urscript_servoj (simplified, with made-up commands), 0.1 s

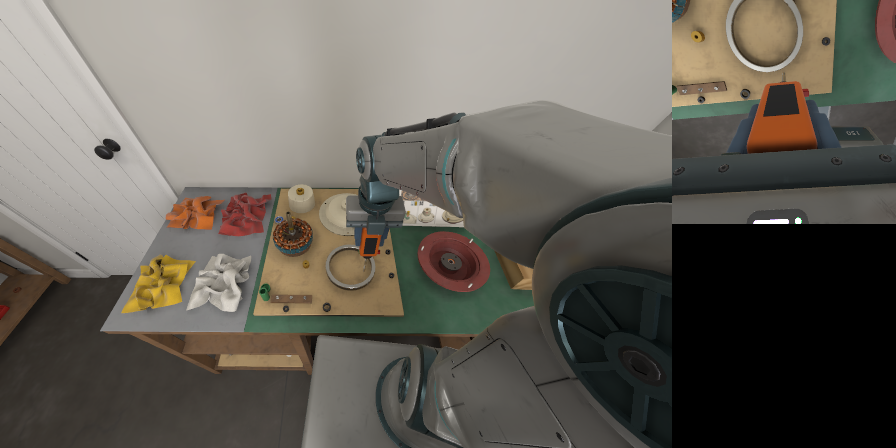R joints 12 -9 32 130 5 57 12, 341 117 258, 0 -1 -100, 9 -100 1, 42. Torso joints 530. Base. Camera 0 158 717, 64 7 -77, 10 -99 0
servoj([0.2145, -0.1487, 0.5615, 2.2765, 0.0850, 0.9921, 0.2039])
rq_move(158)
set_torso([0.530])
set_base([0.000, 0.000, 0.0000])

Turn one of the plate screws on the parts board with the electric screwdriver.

servoj([0.1621, -0.1319, 0.6520, 2.2691, 0.0928, 0.9786, 0.3414])
rq_move(181)
set_base([0.000, 0.000, 0.0005])
